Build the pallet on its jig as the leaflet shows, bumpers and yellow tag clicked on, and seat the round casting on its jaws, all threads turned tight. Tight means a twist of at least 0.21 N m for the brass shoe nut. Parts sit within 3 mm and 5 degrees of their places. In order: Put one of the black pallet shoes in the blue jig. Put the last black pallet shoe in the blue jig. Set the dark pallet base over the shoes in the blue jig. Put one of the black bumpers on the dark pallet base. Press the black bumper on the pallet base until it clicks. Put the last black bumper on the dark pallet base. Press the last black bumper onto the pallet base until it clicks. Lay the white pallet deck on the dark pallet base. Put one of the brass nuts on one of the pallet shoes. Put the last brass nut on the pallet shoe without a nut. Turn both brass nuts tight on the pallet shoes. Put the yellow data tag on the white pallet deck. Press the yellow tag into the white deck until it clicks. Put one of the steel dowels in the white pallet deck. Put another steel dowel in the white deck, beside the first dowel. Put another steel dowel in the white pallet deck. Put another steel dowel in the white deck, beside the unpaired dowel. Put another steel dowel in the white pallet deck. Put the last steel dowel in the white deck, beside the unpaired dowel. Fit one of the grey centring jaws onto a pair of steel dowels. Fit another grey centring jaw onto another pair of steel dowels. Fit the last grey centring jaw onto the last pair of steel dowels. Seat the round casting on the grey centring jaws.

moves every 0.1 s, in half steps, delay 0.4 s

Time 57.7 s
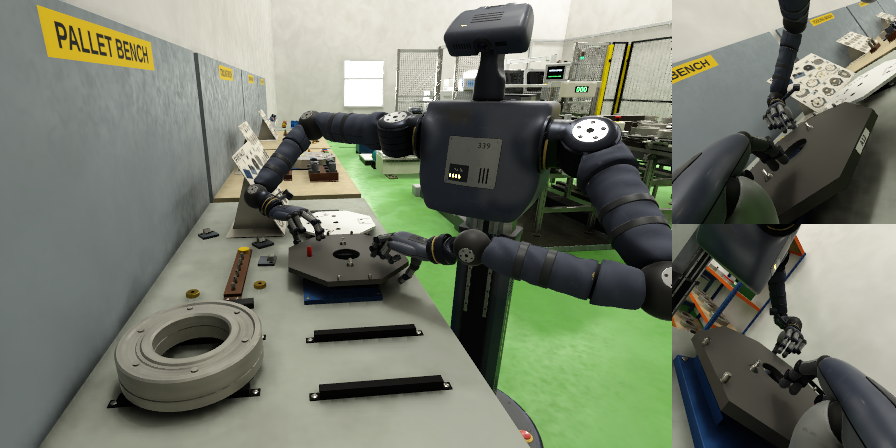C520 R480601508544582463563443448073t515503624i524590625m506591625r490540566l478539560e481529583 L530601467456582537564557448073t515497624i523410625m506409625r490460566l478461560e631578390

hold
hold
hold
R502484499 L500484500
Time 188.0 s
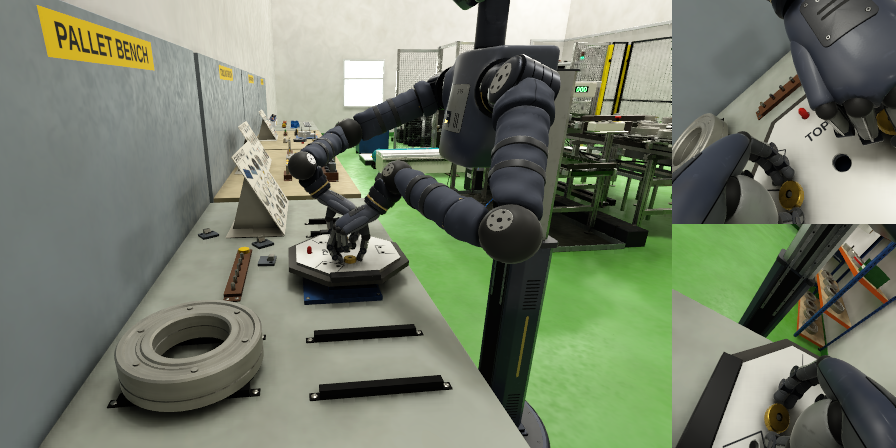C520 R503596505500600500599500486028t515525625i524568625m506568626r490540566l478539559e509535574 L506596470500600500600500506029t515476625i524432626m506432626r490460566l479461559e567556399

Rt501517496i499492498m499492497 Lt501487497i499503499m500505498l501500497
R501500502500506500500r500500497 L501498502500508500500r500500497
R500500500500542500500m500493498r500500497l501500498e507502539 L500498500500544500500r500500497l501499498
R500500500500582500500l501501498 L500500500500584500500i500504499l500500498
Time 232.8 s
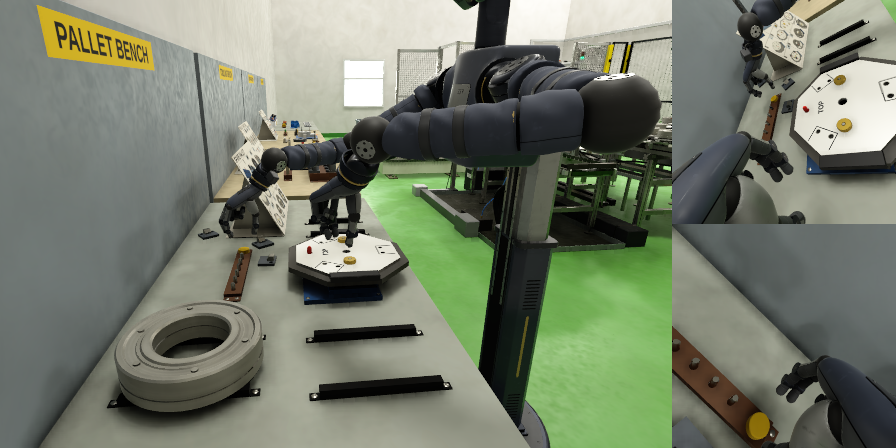C520 R431597519500600500403500474050t515514625i524579625m506579625r490541566l479539560e515545578 L499568431500600500560500420040t515481624i524426625m506426625r490460566l479461560e581508374

hold
hold
R501500502 L501500502
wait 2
R500500500
R500506500
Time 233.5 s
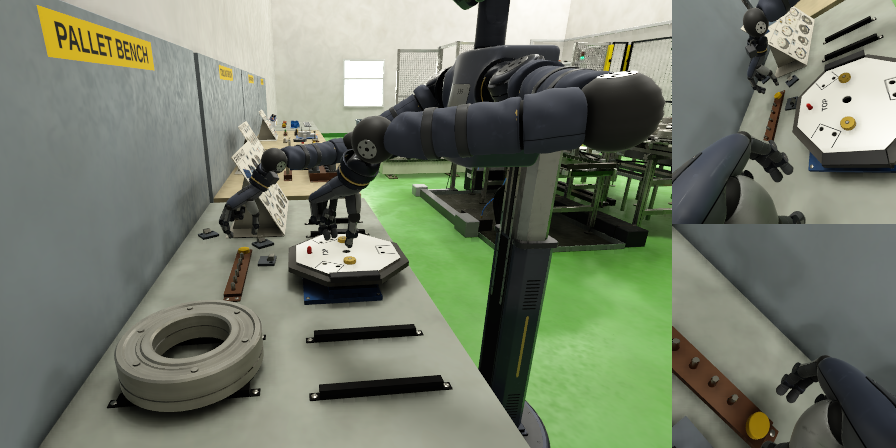C520 R431597519500600500403500474050t515514625i524579625m506579625r490541566l479539560e516545579 L499568430500600500562500421040t515481624i524426625m506426625r490460566l479461560e582508374

R501516497
R502530499
R500540500
R500542500
R500538500
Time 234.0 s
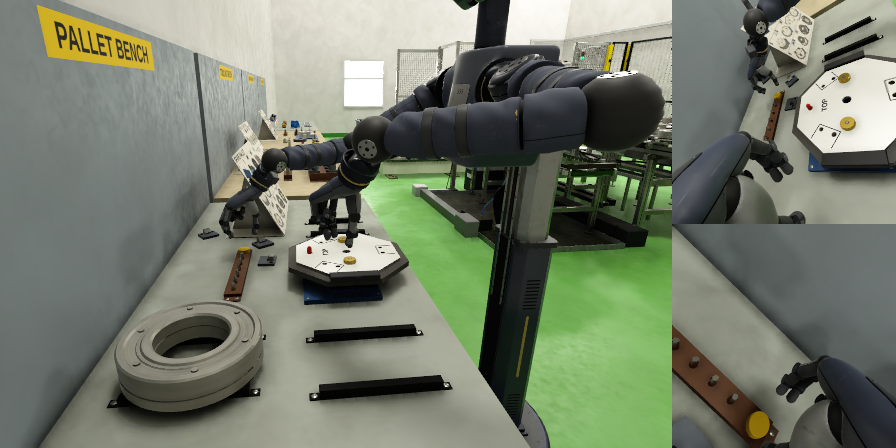C520 R431598519500600500403500474050t515514625i524579625m506579625r490541566l479539560e516546579 L499568430500600500562500421040t515481624i524426625m506426625r490460566l479461560e582508374

R500526500
R500514500
hold
hold
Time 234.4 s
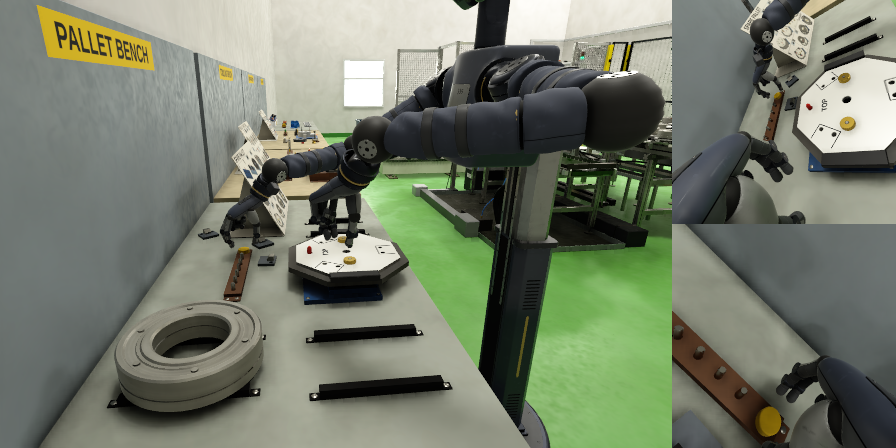C520 R432606519500600500403500474050t515514625i524579625m506579625r490541566l479539560e517548576 L499568430500600500562500421040t515481624i524426625m506426625r490460566l479461560e582508374

Rt500507500i500496500m500496500
Rt500514500i500488500m500488500
Rt500514500i500488500m500488500
Rt500511500i500488500m500488500
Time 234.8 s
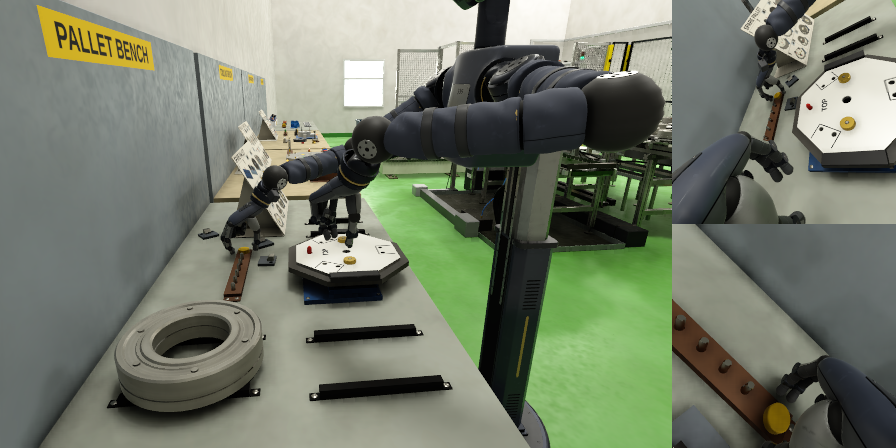C520 R432610519500600500403500474050t515514625i524579625m506579625r490541566l479539560e517549575 L499568430500600500562500421040t515481624i524426625m506426625r490460566l479461560e582508374

Rt501506498i499498499m500498499
Rt501508497i499498499m500497498r500500498l500501498
Rt501513497i499496499m500494498r500500497
R500500500t501513497i500493499m500494498l501500497
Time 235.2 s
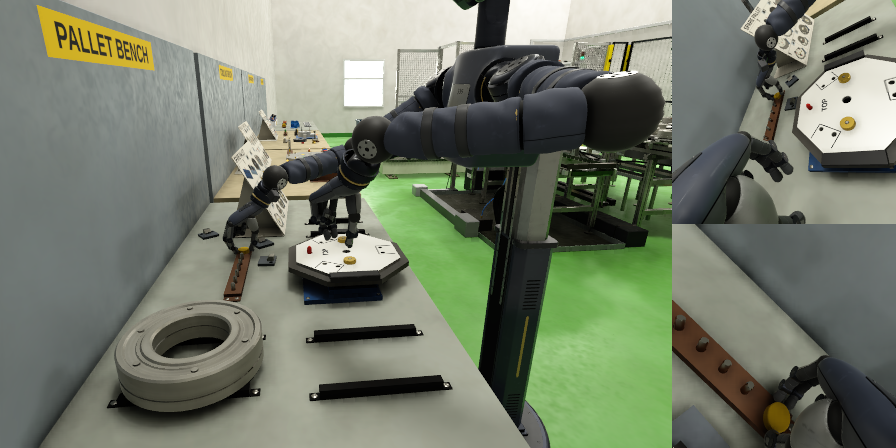C520 R432610519500600500403500474027t515526625i524569626m506568626r490541566l479539560e517549575 L499568430500600500562500421040t515481624i524426625m506426625r490460566l479461560e582508374

Rt501513497m500493498r500500497l501500498
Rt501514496i499492498r500500497l500500498
Rt501515496m500493498l500500498
R500500500t501517496i498492498r500500497l500500498
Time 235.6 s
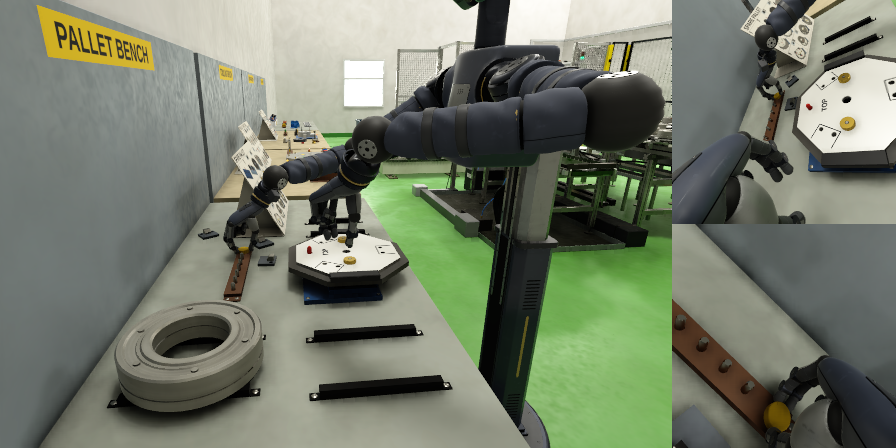C520 R432609519500600500403500474024t515528624i524568625m506567625r490541564l479540558e517549575 L499568430500600500562500421040t515481624i524426625m506426625r490460566l479461560e582508374

R500492500t501518495i499491498m500492497l500501498
R502480499
R513460495500498500500t502520494i499490497m499490496r499501498l500501498e497490524
R528444490500496500500
R552440479500494500500t503521493i498489497l500501498
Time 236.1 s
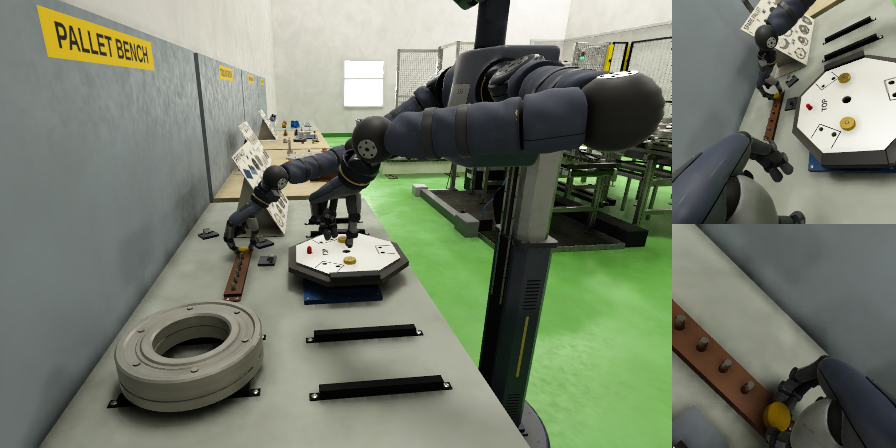C520 R432609519500600500403500474023t515528624i524567625m506567625r491541560l479540555e518549575 L499568430500600500562500421040t515481624i524426625m506426625r490460566l479461560e582508374

R574446468500492500500r500501498
R587456463500492500500
R592464461502490499500
R596470459502488499500e510508515
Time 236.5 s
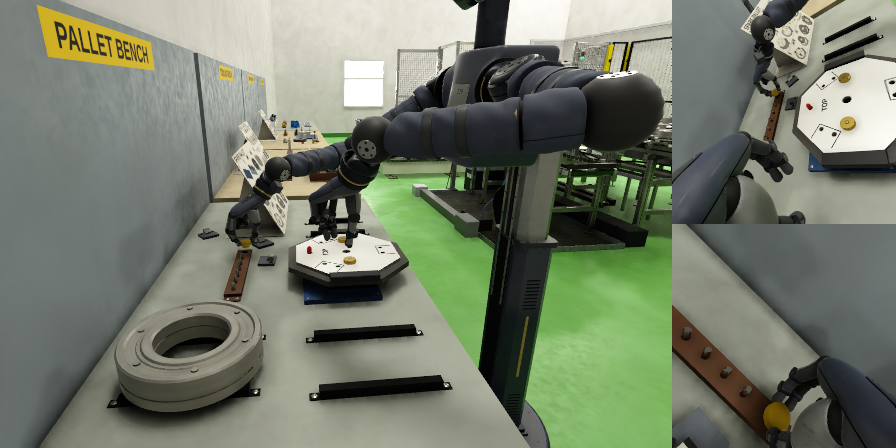C520 R435602518500600500404500473023t514528625i524567625m506566625r490541558l478541553e517548580 L499568430500600500562500421040t515481624i524426625m506426625r490460566l479461560e582508374

R599474460501488497500
R599474460499488498500
R598476458499488498500
R599482457501490497500
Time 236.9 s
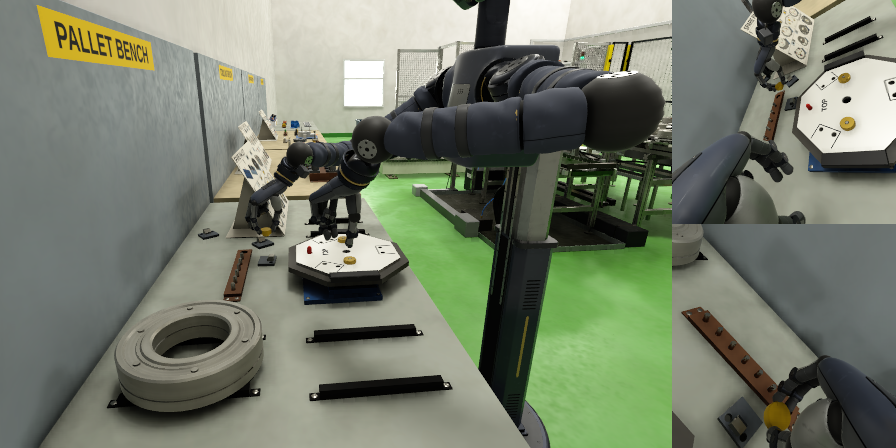C520 R453591510499600500406499467023t515529624i524567626m506566625r490542556l478542551e521550586 L499568430500600500562500421040t515481624i524426625m506426625r490460566l479461560e582508374

R599484457502490499500
R599490457502490499500e508516476
R594500460499490498500e509516475
R581516464499492498500e515522476
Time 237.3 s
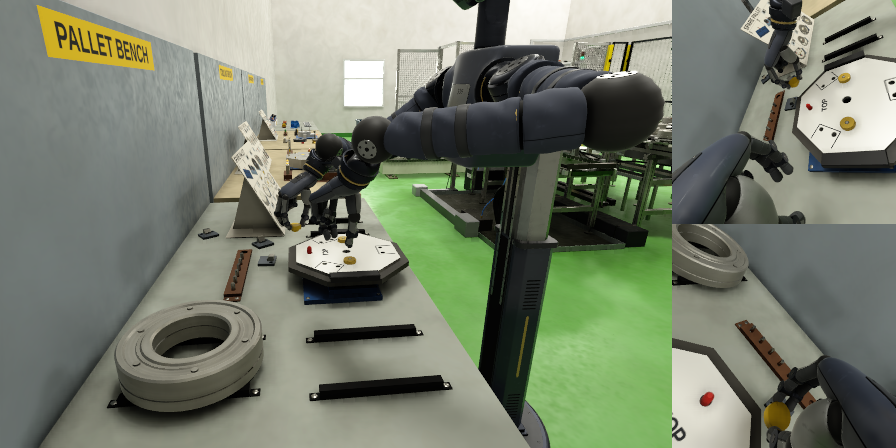C520 R474585501499600499409499459023t515529624i524567626m506566625r490542556l478542551e523553587 L499568430500600500562500421040t515481624i524426625m506426625r490460566l479461560e582508374

R563532474e519524481
R537536485500496500500
R515534494
R503522501
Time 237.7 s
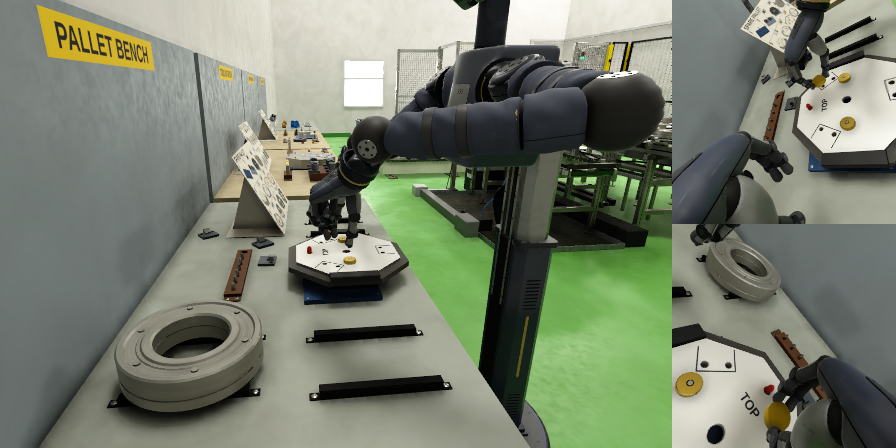C520 R496583492499600500412499452023t515529624i524567626m506566625r490542556l478542551e525557582 L499568430500600500562500421040t515481624i524426625m506426625r490460566l479461560e582508374

R500510500
R500502500
hold
hold
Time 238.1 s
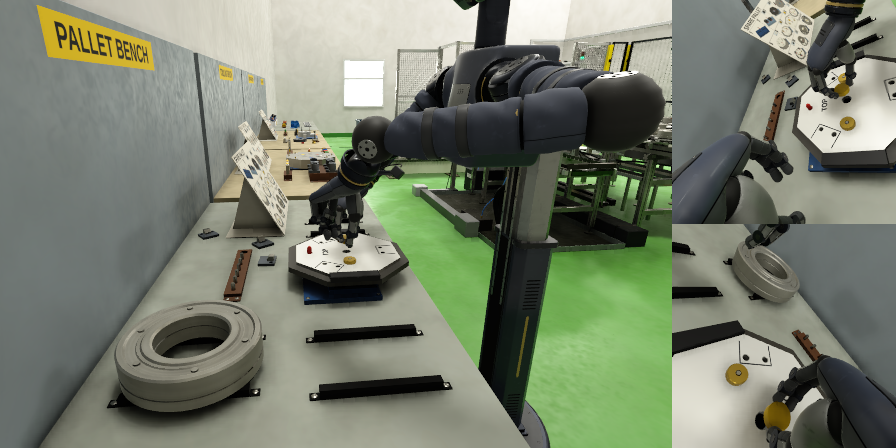C520 R505590488499600500414499449023t515529624i524567626m506566625r490542556l478542551e529561580 L499568430500600500562500421040t515481624i524426625m506426625r490460566l479461560e582508374

hold
R500500500499500498500
R499504498497502499500
R499510498497502499500
R500514500497500499500
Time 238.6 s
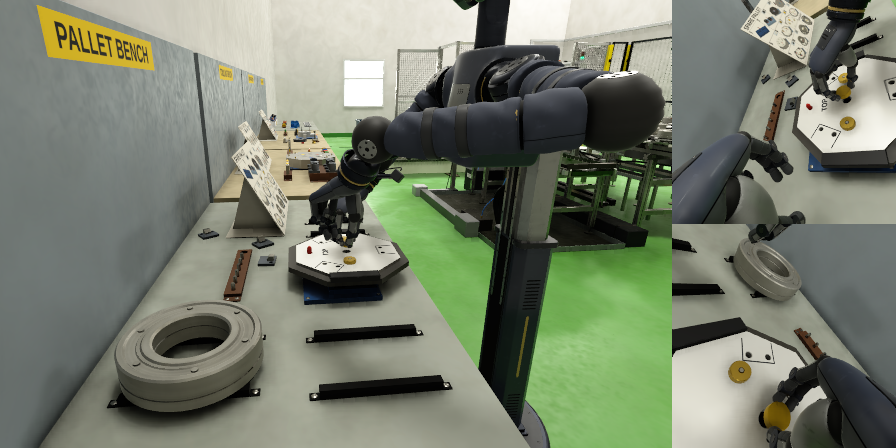C520 R505592488499600500414499449023t515529624i524567626m506566625r490542556l478542551e530562580 L499568430500600500562500421040t515481624i524426625m506426625r490460566l479461560e582508374

R500516500
R500518500
R500512500
hold
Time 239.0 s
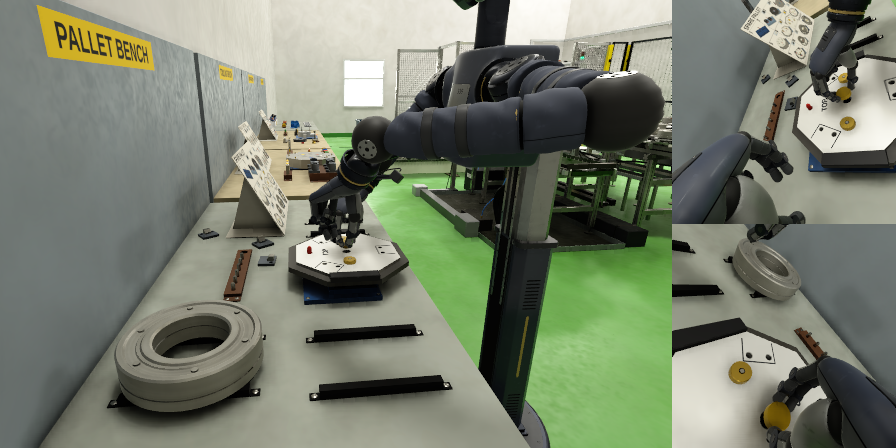C520 R505593488500600498413499450023t515529624i524567626m506566625r490542556l478542551e530562580 L499568430500600500562500421040t515481624i524426625m506426625r490460566l479461560e582508374

hold
R501500502
hold
R500500500t502520494i498488496r500501500
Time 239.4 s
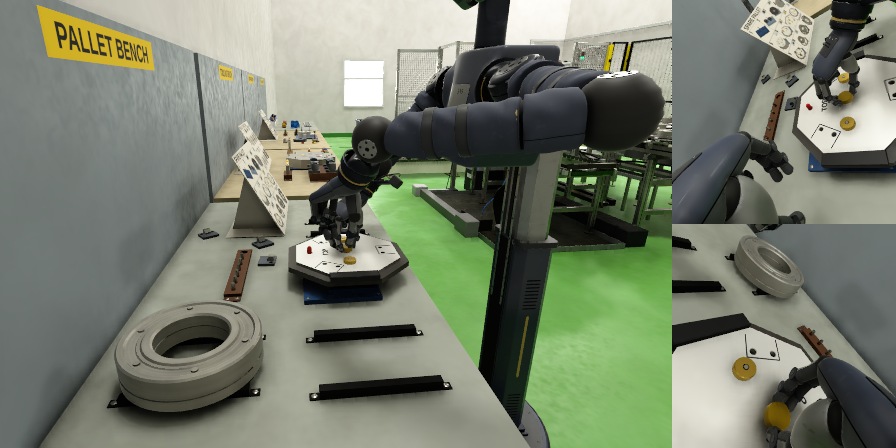C520 R505596488500600498413499450023t515529624i524567626m506566625r490542556l478542551e532563581 L499568430500600500562500421040t515481624i524426625m506426625r490460566l479461560e582508374

Rt501515496i498491498m500493498
Rt500505499i499497499m500498499
Rt500499500i500501500m500501500r500499500
Rt500498500i500502500m500502500
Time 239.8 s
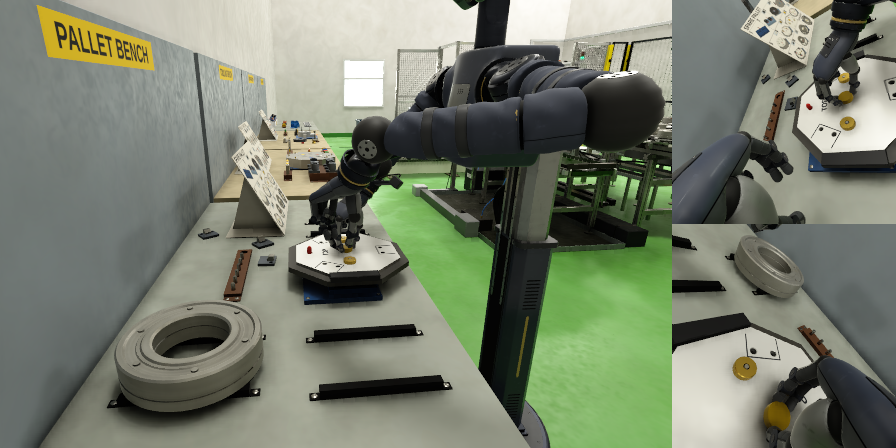C520 R505596488500600498413499450022t515529624i524567626m506566625r490542556l478542551e532563581 L499568430500600500562500421040t515481624i524426625m506426625r490460566l479461560e582508374

Rt500497500i500503500m500503500
Rt500496500i500504500m500504500
Rt500494500i500505500m500505500r500499502l500499501
Ri500503500m500503500r500499506l501498505
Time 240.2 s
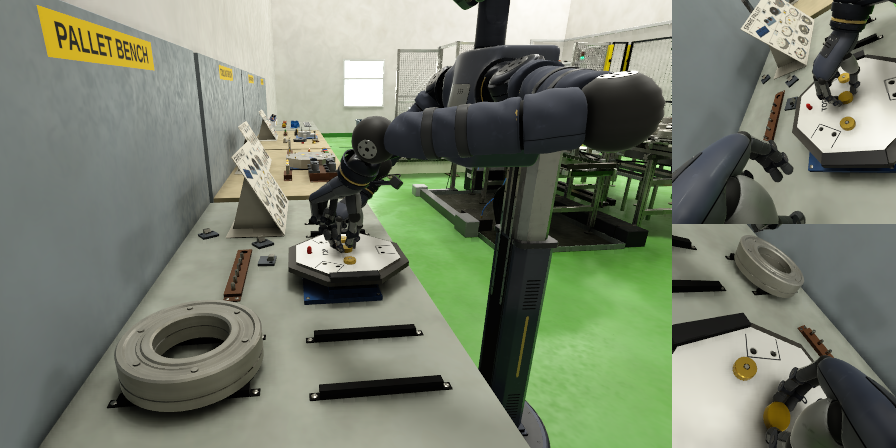C520 R505596488500600498413499450025t515527625i524568626m506567625r490543556l478542551e532563581 L499568430500600500562500421040t515481624i524426625m506426625r490460566l479461560e582508374

Rr500499506l500499504
Rl500499503
Rr500500502l500500502
Rr500500502
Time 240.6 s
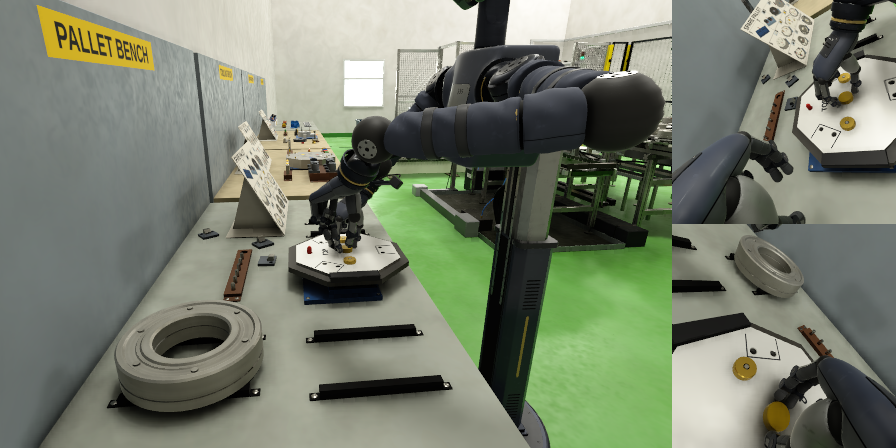C520 R505596488500600498413499450034t515523625i524572626m506572625r490541557l478541551e532563581 L499568430500600500562500421040t515481624i524426625m506426625r490460566l479461560e582508374

Rm501500500r500500502
Rr500500502l500500502
Rr500500502
hold
R500492500l501500501
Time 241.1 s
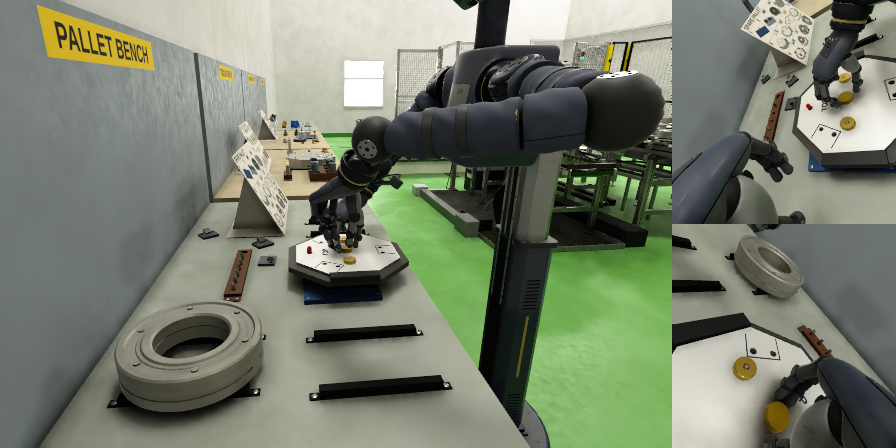C520 R505596488500600498413499450038t515520625i524574626m506573625r490540564l478540557e532563581 L499568430500600500562500421040t515481624i524426625m506426625r490460566l479461560e582508374

R500484500
R500482500503500501500
R501484497504500500500t500505500i500495500m500496500l500499501
R499490498t500513500i500487500m500488500
R499496498502500499500m500488500
Rt501506499i499497499m499497499l500500499
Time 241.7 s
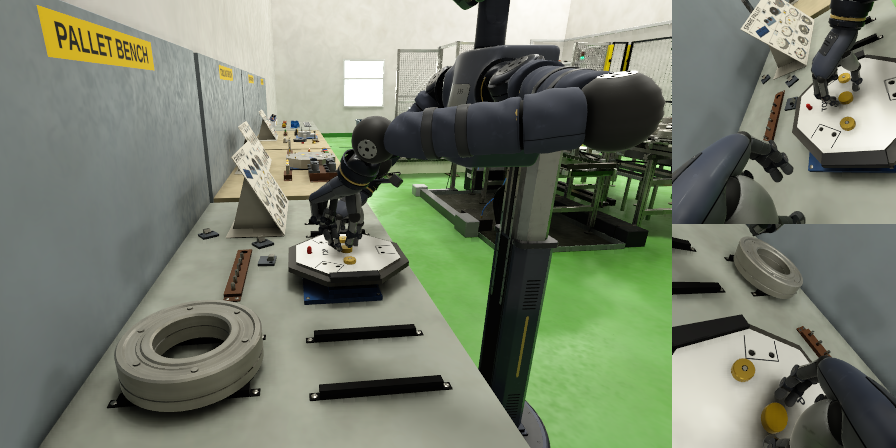C520 R505594488500600498413499450038t515520625i524574626m507573625r490540566l479540559e531563581 L499568430500600500562500421040t515481624i524426625m506426625r490460566l479461560e582508374

Rt500502500i500497500m500497500l501500500
Rt501504498i499496499m500497499
Rt501512497i499491498m500492498r500500498l500501498
Rt500502499i500498499m500499499r499500500l500501500
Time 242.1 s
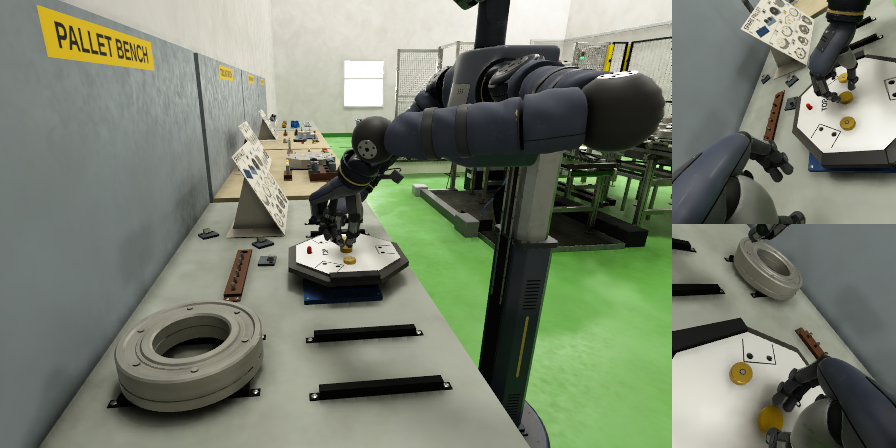C520 R505592487501600500413500450018t515530625i524563626m507564626r490540566l479539560e530562579 L499568430500600500562500421040t515481624i524426625m506426625r490460566l479461560e582508374

Rt500506498i500498499m500498499r500500499l500500499
R501502502t499494502i501504502m500503502r500500501l500500501
R501504502i500503501
R500510500l500500501
